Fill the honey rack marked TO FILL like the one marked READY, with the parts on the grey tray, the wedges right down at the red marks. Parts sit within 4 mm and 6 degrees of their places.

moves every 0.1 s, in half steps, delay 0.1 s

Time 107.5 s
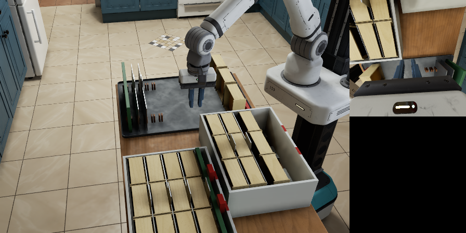C538 R512678497498600500402498482018e582583549

R428500580
R428500580
R425500581
R427500582
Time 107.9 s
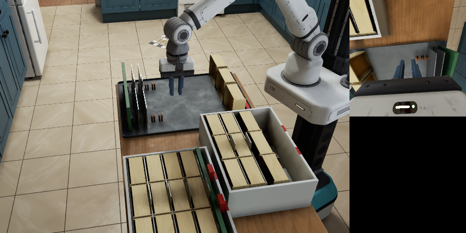C538 R496678515498600500402498482018e574585556

R428500580
R428500580
R426500579
R429500579
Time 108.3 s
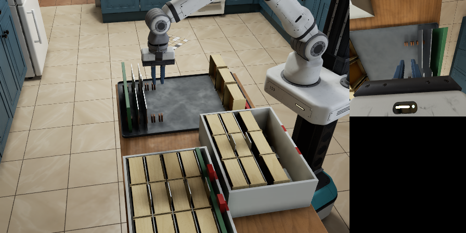C538 R479679532498600500402498482018e564591562

R440500567
R455500550
R474498529
R487498514
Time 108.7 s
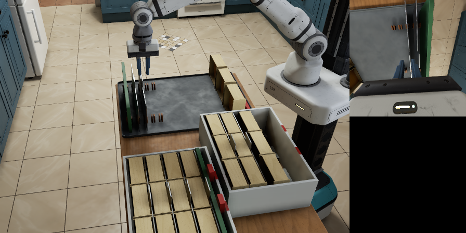C538 R466679547498600499402498482018e556598568

R495500504
hold
hold
hold
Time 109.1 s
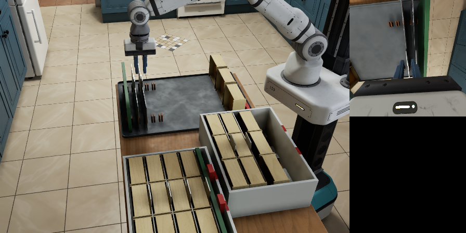C538 R464679548498600500402498483018e554599569

hold
R504516498
R505534496500502500500
R505542496
R501540498500500500482
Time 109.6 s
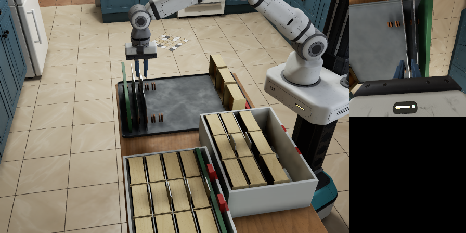C538 R465683548498600500401498483018e554600568

R500528500
R502514501
R502504501
hold
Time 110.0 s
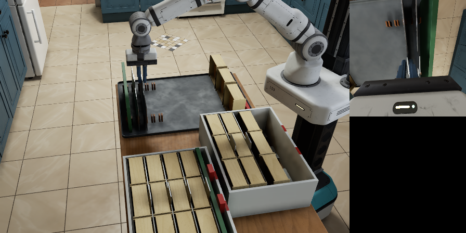C538 R465689548498600500401498483003e553601568

hold
hold
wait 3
R500480500
R502458501
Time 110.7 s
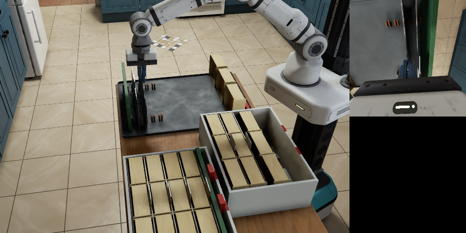C538 R465689548498600500402498483002e553601568

R502426501
R502404501
R502392501
R504396498
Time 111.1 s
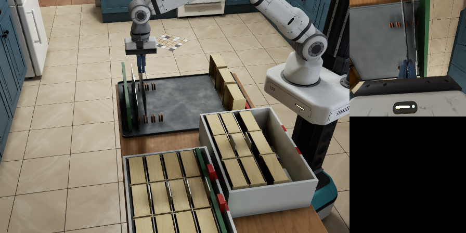C538 R465674548498600500401498483002e556598569

R515408486
R535424472
R556442456
R573460443
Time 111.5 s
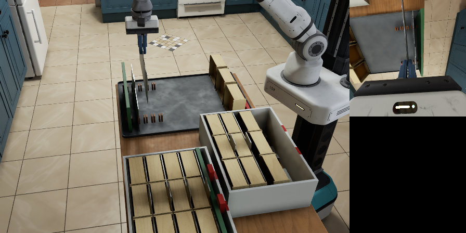C538 R469655545498600500401498483002e561593568

R579478435
R582488432
R581496434
R582498435
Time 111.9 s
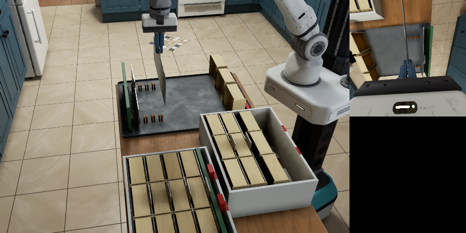C538 R485649532498600500401498483002e574583564

R583498433499500497500
R583498433
R582500432
R582498432
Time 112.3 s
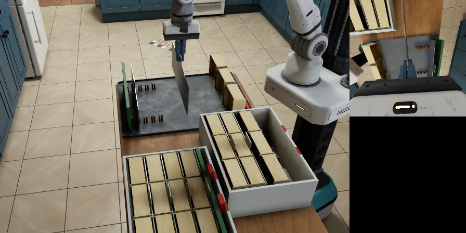C538 R503649517498600500401499483002e586576561

R582498435
R582500435
R581498434
R582498432498498499500
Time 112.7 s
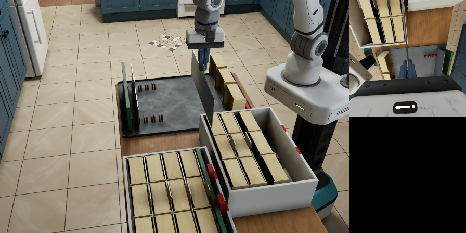C538 R522649503499600500401499483002e595573559

R583500433
R582500435
R581498434
R582498432
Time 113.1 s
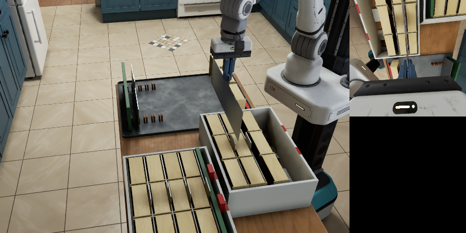C538 R540649488499600500402499482002e603571556

R583498433
R581500434
R581506434
R576516438499500497500
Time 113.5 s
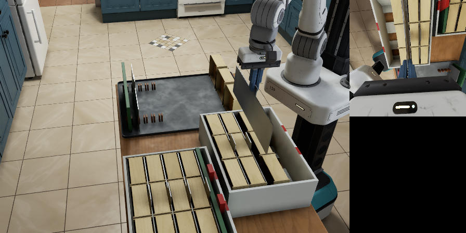C538 R558649474499600500402499482002e608571551

R558526453
R536534470
R517526487
R505514496
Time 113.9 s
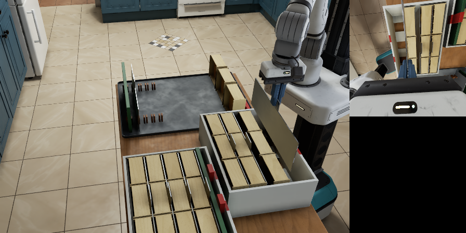C538 R571654463499600500402499482002e610573546

hold
hold
hold
hold
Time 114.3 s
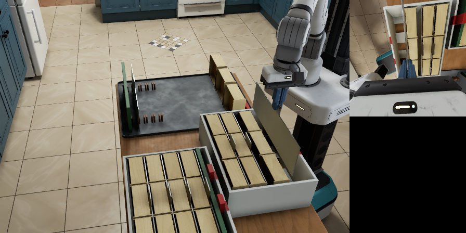C538 R571656463500600500402500482002e610573545

hold
R503512502
R506528506
R506546506
R502560501
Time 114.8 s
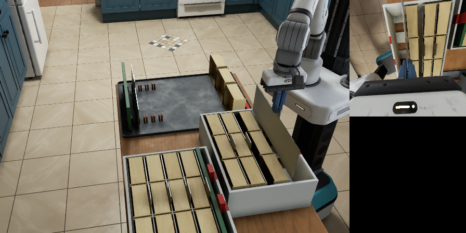C538 R572660464500600499402500482002e610573545

R500580500
R500590500
R497582501
R494564499
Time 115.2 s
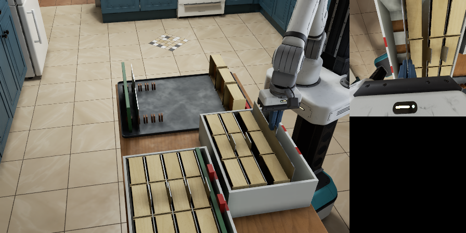C538 R572678464500600500402500482002e608576540

R485536498
R478512499
R476498498500500500500
R480496498
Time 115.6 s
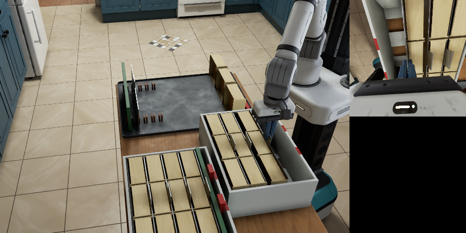C538 R568685463500600500402500482002e605579536

R490498497501500498500
R498500499501500494500
R502500501501500491500
R503502502502500489500
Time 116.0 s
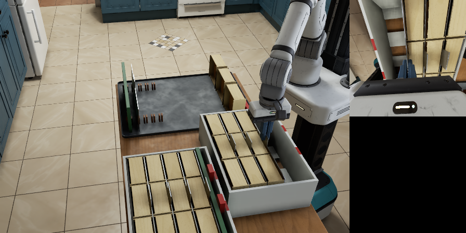C538 R567685463503600501402503482002e603580535

R502506501
R502510501500500496511
R502508501
R500504500
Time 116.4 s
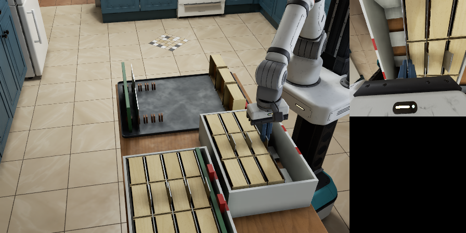C538 R567686463508600501402508482004e601581534

R500502500
hold
hold
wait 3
R498486511500500500540
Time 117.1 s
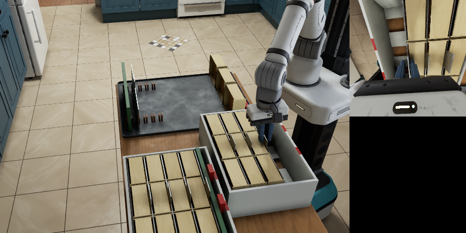C538 R567687463508600501402508482013e601582534

R497476526500500500540
R491478559501500503540
R484488590500500504533
R481496607
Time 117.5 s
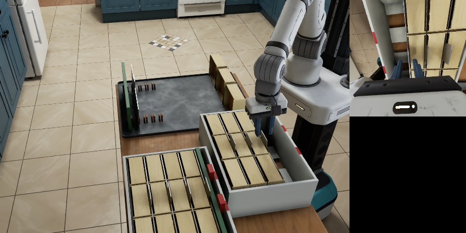C538 R566683469508600501402508482032e602578539

R479500611501500503500
R480502609500500504500
R480502609500500504500
R481500612500500504500
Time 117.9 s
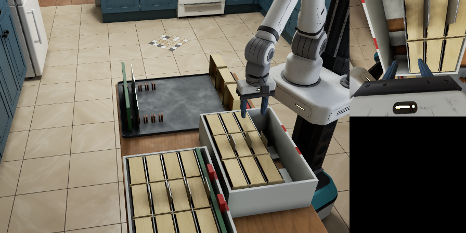C538 R561683492505600500402505482056e605571554

R479500611501500505500
R479500611
R481502607501500503500
R483502592501500503500
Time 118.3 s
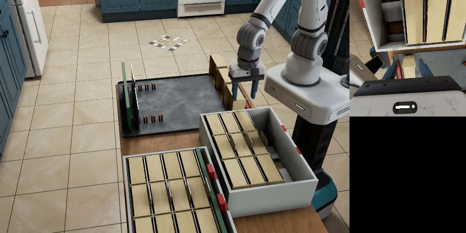C538 R557683517502600500402502482056e610567567

R486500571502500504500
R491500543
R495500520
R499500506
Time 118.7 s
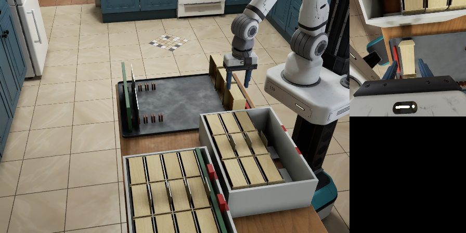C538 R554684532500600500402500482056e613565573

hold
hold
hold
hold
R500516500
